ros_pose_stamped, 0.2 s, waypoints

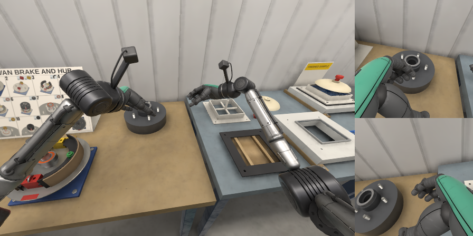R 658 -157 159, 2 81 -59, 99 -11 -12, 66, tips 15 10 126, 21 89 126, 4 92 125, -13 92 122, -27 93 108. L 530 29 226, 27 -60 -76, -89 -45 4, 68, tips 15 -7 125, 21 -89 125, 4 -91 125, -12 -92 122, -28 -94 108. Base. Head -8 32. Camera 151 -13 490, 76 -12 -64, -14 -99 2
right_pose: {position: {x: 0.6582, y: -0.1568, z: 0.1591}, orientation: {x: -0.684, y: -0.572, z: -0.299, w: 0.341}}
right_gripper: {position: 0.0658}
right_thumb: {thumb_x: 0.0152, thumb_y: 0.0095, thumb_z: 0.1256}
right_index: {index_x: 0.0210, index_y: 0.0888, index_z: 0.1260}
right_middle: {middle_x: 0.0040, middle_y: 0.0919, middle_z: 0.1249}
right_ring: {ring_x: -0.0126, ring_y: 0.0919, ring_z: 0.1215}
right_little: {little_x: -0.0274, little_y: 0.0932, little_z: 0.1076}
left_pose: {position: {x: 0.5303, y: 0.0293, z: 0.2257}, orientation: {x: 0.802, y: -0.485, z: 0.287, w: 0.198}}
left_gripper: {position: 0.0684}
left_thumb: {thumb_x: 0.0151, thumb_y: -0.0067, thumb_z: 0.1247}
left_index: {index_x: 0.0207, index_y: -0.0895, index_z: 0.1252}
left_middle: {middle_x: 0.0041, middle_y: -0.0908, middle_z: 0.1251}
left_ring: {ring_x: -0.0123, ring_y: -0.0923, ring_z: 0.1220}
left_little: {little_x: -0.0277, little_y: -0.0937, little_z: 0.1076}
base: {forward: 0.0000, left: 0.0000, turn_left: 0.000}
head: {pan: -0.145, tilt: 0.554}

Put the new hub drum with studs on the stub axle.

right_pose: {position: {x: 0.6792, y: -0.1230, z: 0.1441}, orientation: {x: -0.726, y: -0.502, z: -0.321, w: 0.344}}
right_gripper: {position: 0.0736}
right_thumb: {thumb_x: 0.0154, thumb_y: 0.0018, thumb_z: 0.1246}
right_index: {index_x: 0.0209, index_y: 0.0910, index_z: 0.1252}
right_middle: {middle_x: 0.0040, middle_y: 0.0919, middle_z: 0.1259}
right_ring: {ring_x: -0.0126, ring_y: 0.0916, ring_z: 0.1215}
right_little: {little_x: -0.0273, little_y: 0.0936, little_z: 0.1082}
left_pose: {position: {x: 0.5559, y: 0.0469, z: 0.2071}, orientation: {x: 0.824, y: -0.419, z: 0.324, w: 0.203}}
left_gripper: {position: 0.0737}
left_thumb: {thumb_x: 0.0151, thumb_y: -0.0028, thumb_z: 0.1240}
left_index: {index_x: 0.0208, index_y: -0.0910, index_z: 0.1251}
left_middle: {middle_x: 0.0041, middle_y: -0.0918, middle_z: 0.1251}
left_ring: {ring_x: -0.0123, ring_y: -0.0921, ring_z: 0.1220}
left_little: {little_x: -0.0277, little_y: -0.0936, little_z: 0.1073}
base: {forward: 0.0000, left: 0.0001, turn_left: 0.000}
